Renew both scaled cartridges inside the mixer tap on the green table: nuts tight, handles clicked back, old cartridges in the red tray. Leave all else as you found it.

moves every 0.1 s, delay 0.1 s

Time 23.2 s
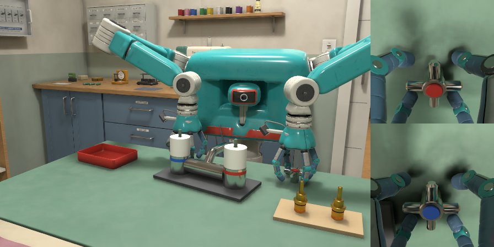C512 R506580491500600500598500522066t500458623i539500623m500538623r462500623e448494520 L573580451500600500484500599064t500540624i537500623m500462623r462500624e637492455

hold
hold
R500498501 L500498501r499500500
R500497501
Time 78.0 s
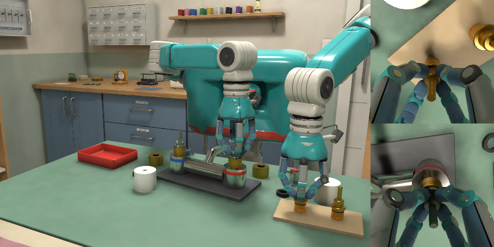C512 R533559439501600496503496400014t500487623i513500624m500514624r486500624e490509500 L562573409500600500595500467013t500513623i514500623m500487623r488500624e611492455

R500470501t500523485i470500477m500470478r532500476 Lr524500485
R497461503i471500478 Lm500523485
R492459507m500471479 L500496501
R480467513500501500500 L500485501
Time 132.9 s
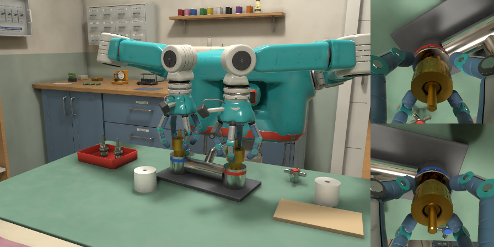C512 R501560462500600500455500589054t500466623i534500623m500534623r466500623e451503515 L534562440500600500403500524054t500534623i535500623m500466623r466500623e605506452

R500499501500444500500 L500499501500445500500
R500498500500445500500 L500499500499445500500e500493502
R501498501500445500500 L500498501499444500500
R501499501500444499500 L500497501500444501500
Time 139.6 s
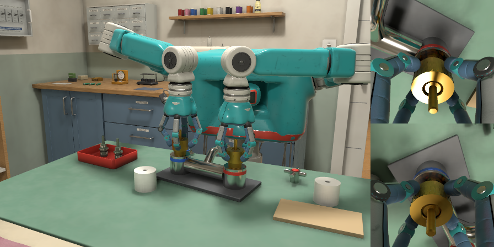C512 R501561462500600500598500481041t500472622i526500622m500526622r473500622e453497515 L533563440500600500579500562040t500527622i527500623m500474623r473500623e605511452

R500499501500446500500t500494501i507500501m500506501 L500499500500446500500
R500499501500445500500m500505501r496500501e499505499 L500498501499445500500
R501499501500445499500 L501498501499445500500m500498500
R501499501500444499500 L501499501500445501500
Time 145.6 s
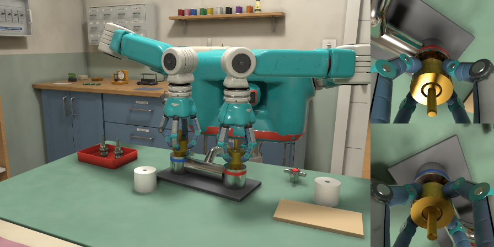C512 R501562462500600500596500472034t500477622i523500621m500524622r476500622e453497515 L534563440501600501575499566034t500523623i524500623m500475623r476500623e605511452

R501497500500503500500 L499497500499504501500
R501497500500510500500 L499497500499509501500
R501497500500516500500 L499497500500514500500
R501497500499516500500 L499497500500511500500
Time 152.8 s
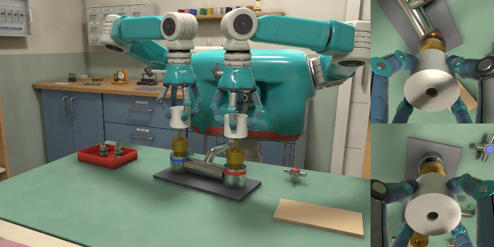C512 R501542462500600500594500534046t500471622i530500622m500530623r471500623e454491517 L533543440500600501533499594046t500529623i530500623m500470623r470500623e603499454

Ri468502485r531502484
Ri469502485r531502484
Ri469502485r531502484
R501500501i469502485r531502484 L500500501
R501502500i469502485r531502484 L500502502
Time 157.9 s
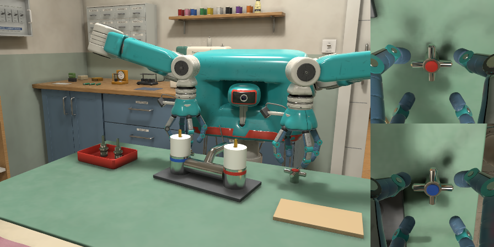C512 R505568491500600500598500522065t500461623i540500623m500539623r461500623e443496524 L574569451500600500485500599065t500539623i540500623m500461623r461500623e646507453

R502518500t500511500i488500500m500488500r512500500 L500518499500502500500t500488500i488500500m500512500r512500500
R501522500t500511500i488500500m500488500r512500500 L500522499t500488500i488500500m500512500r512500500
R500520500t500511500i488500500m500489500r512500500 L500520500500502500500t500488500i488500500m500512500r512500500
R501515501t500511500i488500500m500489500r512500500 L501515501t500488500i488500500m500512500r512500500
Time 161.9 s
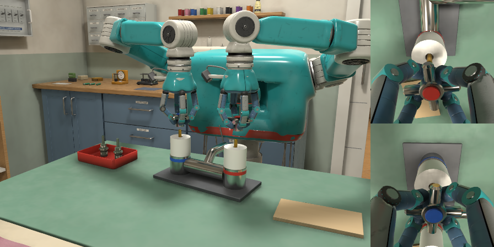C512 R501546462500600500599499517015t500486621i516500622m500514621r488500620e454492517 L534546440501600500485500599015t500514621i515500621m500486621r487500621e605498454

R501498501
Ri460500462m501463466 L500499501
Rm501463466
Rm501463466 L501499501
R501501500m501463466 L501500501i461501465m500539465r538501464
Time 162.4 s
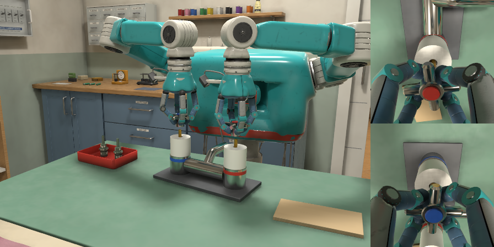C512 R501546462500600500599500517015t500486621i516500622m500514621r488500620e454492517 L533548440500600500485500599015t500514621i515500621m500486621r487500621e604500454

R501504500m501463467r535500469 L502501501
R501507500m501463467 L502504501
R501508501m502463467 L501506501i461501465r538501464
R500509501m502463467 L500507501i461501465r538501464
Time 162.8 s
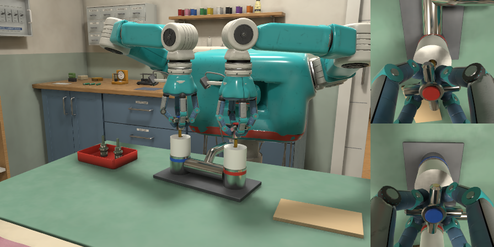C512 R501549461500600500599500517015t500486621i516500622m500514621r487500620e454493516 L534549440500600500485500599015t500514621i515500621m500486621r487500621e605501454

R500513501m502463467 L500507501i461501464r538501464
Ri461500464m502463467e500503499 L500508500i461501464r538501464
R500512502t500527479i462500466m500463466r536500466 L500507500i461501464r538501464
L500504500i461501465r538501464
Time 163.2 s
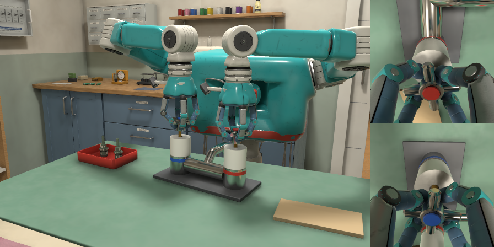C512 R501549461500600499599500517015t500486620i515500620m500514621r487500621e454493516 L534553440500600500485500599015t500514621i515500621m500486621r487500621e605503453

Li461501465r538501464
Li461501464r538501464
Li461501464r538501464
R500511502 Li461501464r538501464
R500506502 Li461502464r538501464
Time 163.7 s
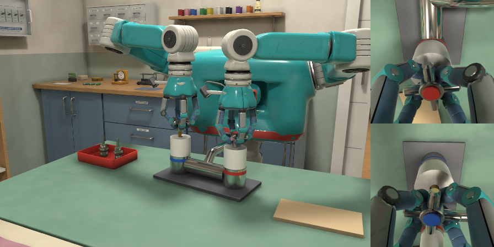C512 R501549461500600499599500517015t500486620i515500620m500514620r487500621e454493516 L534554440500600500485500599015t500514621i515500621m500486621r487500621e605503453

R500501502 Li461502464r538501464
R499498502 Li461502465r538501464
R499496502 Li461502465r538502464
R500495502 Li461502465r538502464
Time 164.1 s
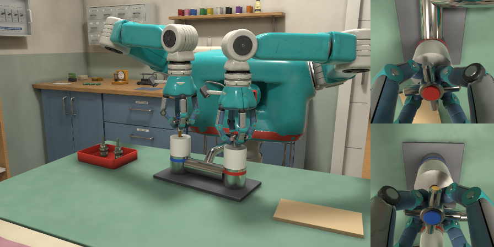C512 R501549461500600500598500517015t500486620i515500621m500514621r487500621e454493516 L534554440500600500485500599015t500514621i515500621m500486621r487500621e605503453

Li461502465r538502464
R500498501 Li461502464r538502464
Li461502464r538502464
Li461502465r538502464
Li461502465r538502464
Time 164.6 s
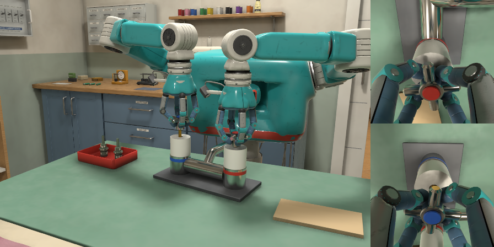C512 R501548461500600500599500517015t500486620i515500621m500514621r487500621e454492517 L534554440500600500485500599015t500514621i515500621m500486621r487500621e605503453

R500499502 Li461502465r538502464
R500501502 Li461502464r538502464
R500503501 Li461502464r538502464
R500505501 Li461502465r538502464
R500506501 Li461502465r538502464
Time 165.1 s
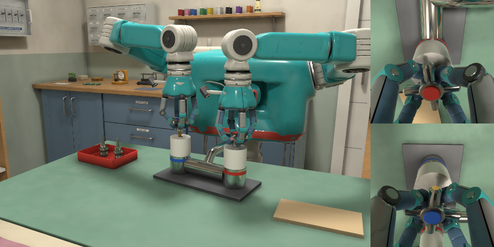C512 R500549462500600500599500517015t500486620i515500621m500514621r487500621e453493517 L534554440500600500485500599015t500514621i515500621m500486621r487500621e605503453

R500506501 Li461502465r538502464
R500505501 Li461502465r538502464
R500503501 Li461502465r538502464
Li461502465r538502464
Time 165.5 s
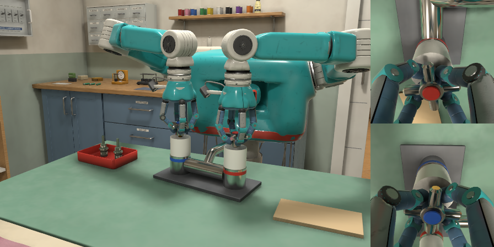C512 R500552462500600500599500517015t500486620i515500621m500514621r487500621e453494516 L534554440500600500485500599015t500514621i515500621m500486621r487500621e605503453

Li461502465r538502464
Li461502465r538502464
R500499501 Li461502465r538502464
R500501501i462500465 L500501500i461502465m500538466r538502464
R500504501 L500504500i461502465r538502464
R500506501 L501506500i461502465r538502464
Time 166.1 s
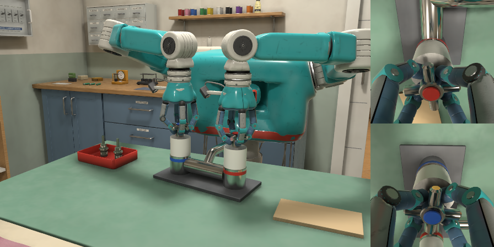C512 R501553462500600500599500517015t500486620i515500621m500514621r487500621e453494516 L534554440500600500485500599015t500514621i514500621m500486621r486500621e605503453

R500507501 L501509500i461502465r538502464
R500510501 L500511500i461502465r538502464
R500512500 L500513500i461502465r538502464
R500512500 L500513500t500471477i461500463m500539463r538500465
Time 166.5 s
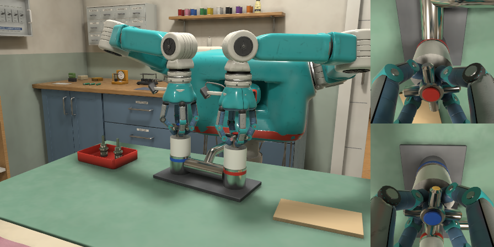C512 R501554462500600498599500517015t500486620i515500620m500514620r487500620e453495516 L534555440499600499485501599015t500513621i514500621m500485621r487500620e605504453

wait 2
R500507501 L501508500
R500502501 L501503500
R500498501 L501498500
R500494501 L501494500
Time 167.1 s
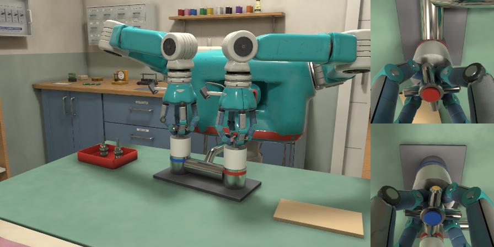C512 R501554462500600499599500517015t500486620i515500621m500514620r487500620e453495516 L534555440500600500485500599015t500513621i514500621m500486621r487500620e605504453

R500494501
R500494501 L501494501
hold
hold
Rt500515491i477500486m500477486r522500486 Lt500483490i476500485m500524485r523500485
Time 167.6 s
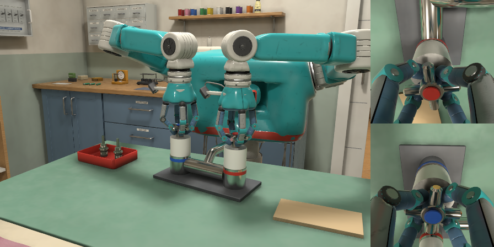C512 R501553462500600500599500517015t500486620i515500621m500514621r487500621e453495516 L534554440500600500485500599015t500514621i514500621m500486621r486500621e605504453

Rt500501500i499500500m500499500r501500500 Lt500499500i499500500m500501500r501500500
R500494501t500499500i501500500m500501500r499500500 Lt500501500i501500500m500499500r499500500
Rt500498499i502500499m500502499r498500499 Lt500502499i502500499m500498499r498500499
R500496501t500497499i502500499m500502499r498500499 Lt500503499i502500499m500497499r497500499
Rt500491500i508500500m500508500r491500500 L500498501t500508500i507500500m500492500r492500500
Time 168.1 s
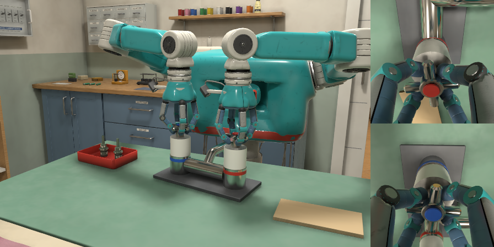C512 R501552462500600500599500517020t500484621i518500622m500517622r484500622e453494516 L534553440500600500485500599020t500517622i518500622m500483622r484500622e605503453

Rt500483502i516500501m500517501r481500501 Lt500517501i517500501m500483501r483500502
Rt500486502r484500501 L500499501t500514501i515500501m500486501
Ri509500501m500510501r490500501 Li510500501
Ri504500501
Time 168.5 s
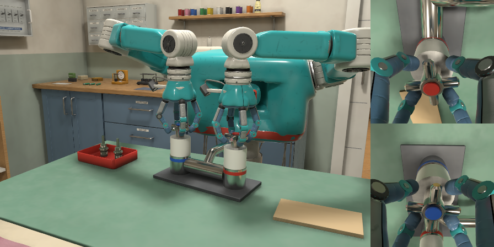C512 R500552462500600500599500517048t500469622i530500622m500530622r470500622e453494516 L534553440500600500485500599048t500531623i530500623m500470623r471500623e605503453

Lm500498500
Rt500499500
Lt500501500r499500500
hold
R500497501 L500497501
R500495501 L500496501
R501489501 L500489501
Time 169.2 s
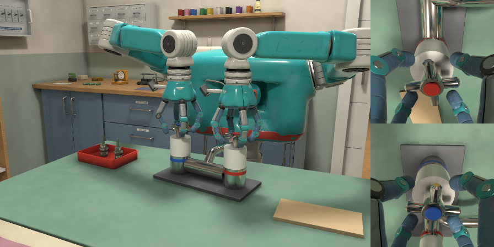C512 R500552462500600500599500517055t500466623i534500623m500534623r466500623e453494516 L534553440500600500485500599055t500534623i534500623m500466623r466500623e605503453

R501480501 L501479501
R500471502 L502471502
R500467505 L503467504e501482505
R500468511 L507468508e505482504
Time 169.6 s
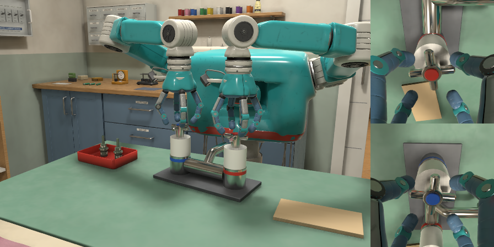C512 R500544462500600500599500517055t500466623i534500623m500534623r466500623e454491517 L534545440500600500485500599055t500534623i534500623m500466623r466500623e605499454

R499472519 L513472514e513485502
R499476527 L520476520e520485501
R499478534 L524478525
R498481535 L524481525
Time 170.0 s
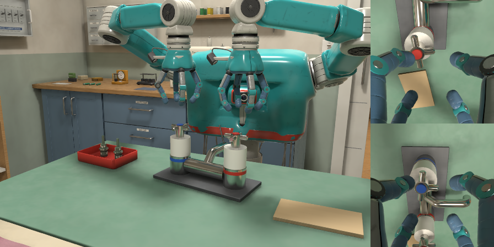C512 R500532469501600500599500517055t500466623i534500623m500534623r466500623e451484523 L539534445500600500485500599055t500534623i534500623m500466623r466500623e610492455

R499485529 L520485520
R499490518 L513490513
R500495508501500500500 L506495506
hold
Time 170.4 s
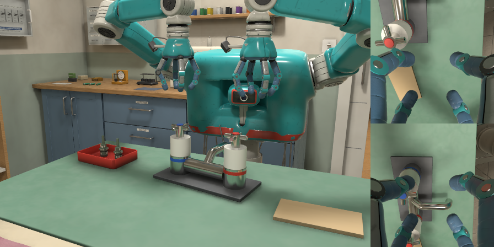C512 R500526482500600499598500517055t500466623i534500623m500534623r466500623e446480530 L548527454500600500485500599055t500534623i534500623m500466623r466500623e619488456

hold
hold
hold
hold
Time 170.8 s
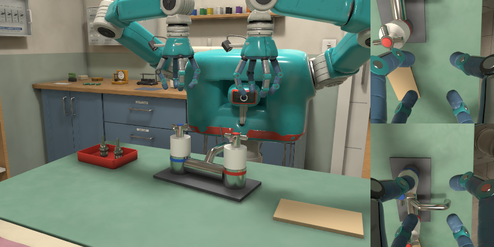C512 R500526482500600500599500517055t500466623i534500623m500534623r466500623e446480530 L548527454500600500485500599055t500534623i534500623m500466623r466500623e619488456

hold
hold
hold
hold
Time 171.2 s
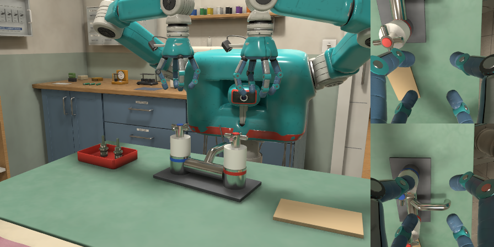C512 R500526482500600500599500517055t500466623i534500623m500534623r466500623e446480530 L548527454500600500485500599055t500534623i534500623m500466623r466500623e619488456

hold
hold
hold
hold
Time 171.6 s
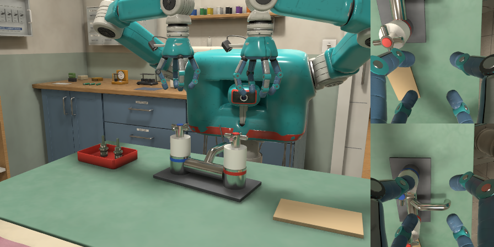C512 R500526482500600500599500517055t500466623i534500623m500534623r466500623e446480530 L548527454500600500485500599055t500534623i534500623m500466623r466500623e619488456

done
